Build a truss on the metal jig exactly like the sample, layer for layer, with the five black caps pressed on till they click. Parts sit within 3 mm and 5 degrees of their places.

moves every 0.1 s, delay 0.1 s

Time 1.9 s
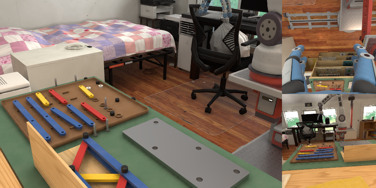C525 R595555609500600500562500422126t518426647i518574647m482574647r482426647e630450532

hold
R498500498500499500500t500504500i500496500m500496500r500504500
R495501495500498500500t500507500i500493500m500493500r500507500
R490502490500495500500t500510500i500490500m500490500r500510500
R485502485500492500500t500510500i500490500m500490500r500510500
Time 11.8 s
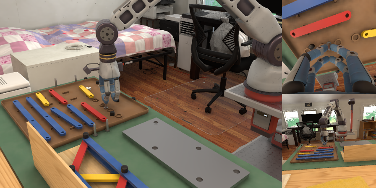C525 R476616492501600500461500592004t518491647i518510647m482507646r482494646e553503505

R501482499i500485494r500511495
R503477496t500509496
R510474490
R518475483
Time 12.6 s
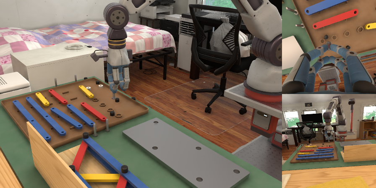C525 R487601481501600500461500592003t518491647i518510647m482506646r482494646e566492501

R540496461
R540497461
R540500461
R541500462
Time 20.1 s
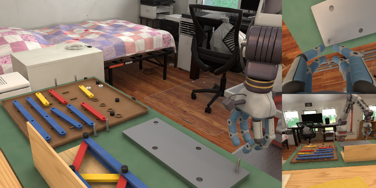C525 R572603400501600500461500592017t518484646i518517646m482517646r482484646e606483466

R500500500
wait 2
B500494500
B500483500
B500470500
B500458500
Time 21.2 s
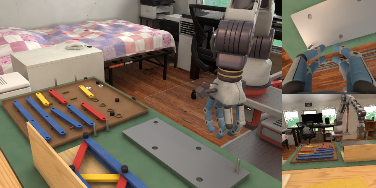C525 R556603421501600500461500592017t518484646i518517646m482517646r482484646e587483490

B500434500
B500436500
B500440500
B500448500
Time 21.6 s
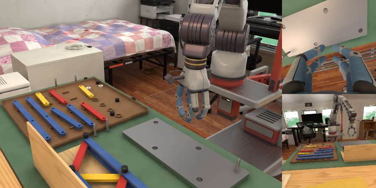C525 R540603440501600500461500592017t518484646i518517646m482517646r482484646e574483506

B500457500
B500467500
B500479500
hold
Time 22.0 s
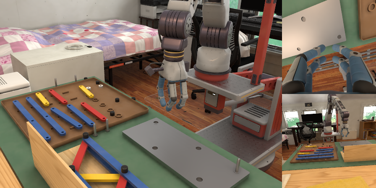C525 R528603456501600500461500592017t518484646i518517646m482517646r482484646e561483523

hold
hold
hold
hold
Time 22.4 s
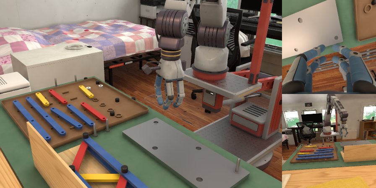C525 R528603456501600500461500592017t518484646i518517646m482517646r482484646e561483523

R496500500500498500500
R490500500500495500500
R482500500500491500500
R475501500500487500500
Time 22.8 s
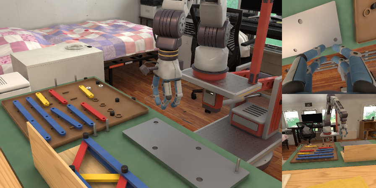C525 R525603457501600500457500590017t518484646i518517646m482517646r482484646e560483523

R469501500500483500500
R465501500500481500500
R463500500500481500500
R463501500500481500500
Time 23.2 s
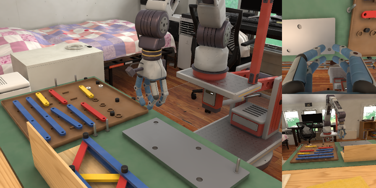C525 R511603457501600500436500577017t518484646i518517646m482517646r482484646e554486522

R463501500499481501500
R463502500499481501500
R463502500500481500500
R463503500500481500500
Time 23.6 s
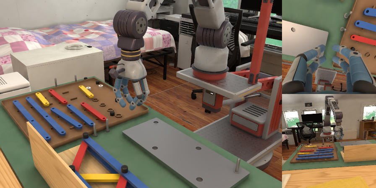C525 R496603457501600500417501556017t518484646i518517646m482517646r482484646e546491520

R464504500500481500500
R467506500500482500500
R475511499500485501500
R484513500500489501500
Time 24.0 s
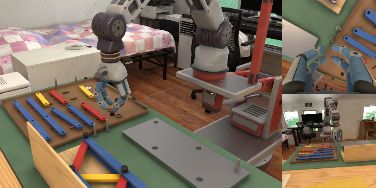C525 R481605457501600500405501532017t518484646i518517646m482517646r482484646e537497518

R493512500
R497509500
R500505500
hold
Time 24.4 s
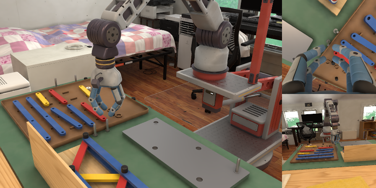C525 R478610457501600500403501526017t518484646i518517646m482517646r482484646e534501517

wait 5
R500500499
hold
hold
hold
R502505500
R503510500
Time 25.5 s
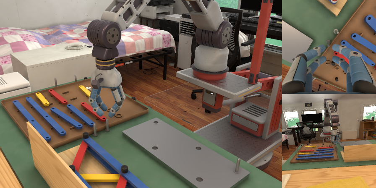C525 R478610456501600500403501526017t518484646i518517646m482517646r482484646e534501517

R502514500
R501514500
R500512500
R500508500
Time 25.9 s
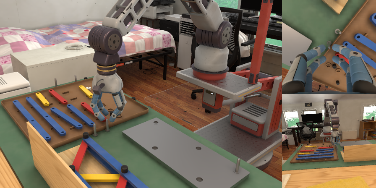C525 R479615456501600500403501526017t518484646i518517646m482517646r482484646e533503515

R500505500
hold
hold
hold
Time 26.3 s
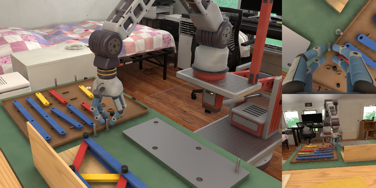C525 R479618456501600500403501526017t518484646i518516646m482517646r482484646e532504515

Rt500502500i500497500m500497500r500502500
Rt500504500i500495500m500496500r500504500
Rm500496500
Rt500504500i500495500m500496500r500504500
Rt500504500i500495500m500496500r500504500
Ri500495500m500496500r500504500
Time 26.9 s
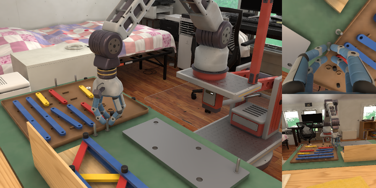C525 R479618456501600500403501526007t518488646i518511647m482512646r482488646e532504515

Rt500499500i500500499m500496500r500504500
Ri500500499m500495500r500504500
Rt500499500r500504500
Rt500502499i500497499m500499499r500501499
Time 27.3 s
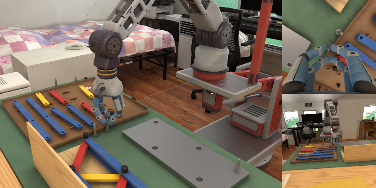C525 R479617456501600500403501526007t518488646i518511646m482507647r482493646e532504515

Rt500504499i500494498m500496498r500504498
hold
hold
hold
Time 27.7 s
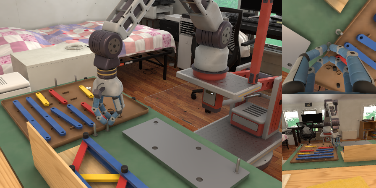C525 R479618456501600500403501526004t518489646i518509646m482507646r482493646e532504515

R500496500t500505498i500493497m500494497r500506497
R500491500i500492497m500493497r500507497
R501484500t500506498i500491497
R503479498m500493497r500507497
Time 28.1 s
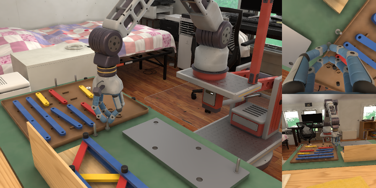C525 R479615456501600500403501526004t518489646i518509646m482506646r482494646e533503515

R508475492m500492497
R515476485t500506497i500491496
R524479477r500508496
R530483471i500490496m500492496
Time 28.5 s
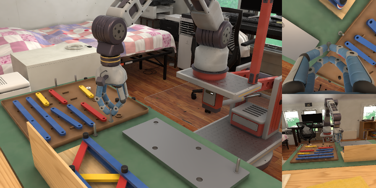C525 R484605452500600500403500526003t518490646i518509646m482506646r482494645e537499516

R535488466
R537492465t500507498
R539496464
R539498463t500507497m500491496r500509496
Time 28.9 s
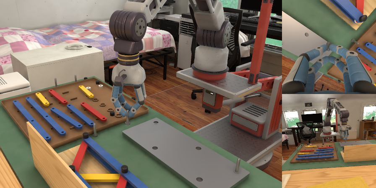C525 R498601438500600500403500526003t518490646i518509646m482506646r482494645e544499511

R539499463i500489495
R538500464
R538501464t500507497
R538500463
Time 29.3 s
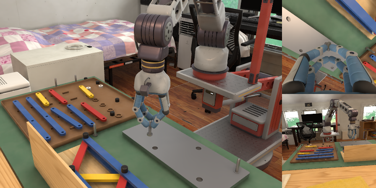C525 R515600422500600500403500526003t518490646i518509646m482506646r482494645e551503502

R539501463
R538502464
R537504465
R534505468
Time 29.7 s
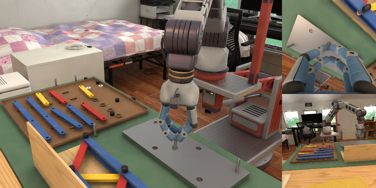C525 R531601407500600501403500526003t518490646i518509646m482506646r482494645e558510493

R529507472
R523509478
R516512485
R510514491
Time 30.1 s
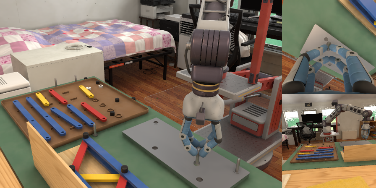C525 R542604396500600501403500526003t518490646i518509646m482506646r482494645e564519485

R504512496
R501509499
hold
hold
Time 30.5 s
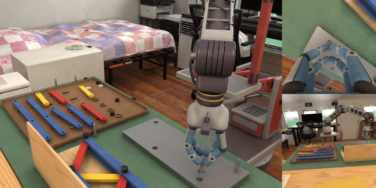C525 R544609394501600500403500526003t518490646i518509646m482506646r482494645e565522483

R500500500
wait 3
R500501500
R499502500
R499504501
